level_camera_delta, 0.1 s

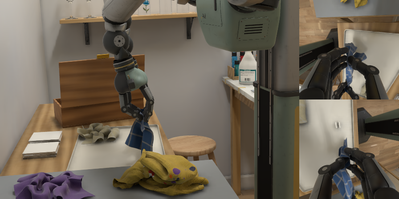R -36 379 1526, 27 96 1, 96 -27 5, 0, tips 0 -9 144, 23 -3 144, 0 8 149, -23 -7 143. L -40 351 1363, 26 96 1, -96 26 -4, 0, tips 0 5 142, 23 -10 147, 0 -11 146, -23 -10 147. Base. Camera 511, -1 22 98, 100 5 0

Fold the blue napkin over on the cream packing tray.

R458499498499500509500t500514493i500499500m500485493r500499500 L456500498499500509501t500494497i500500500m500510496r500500500 B500500500
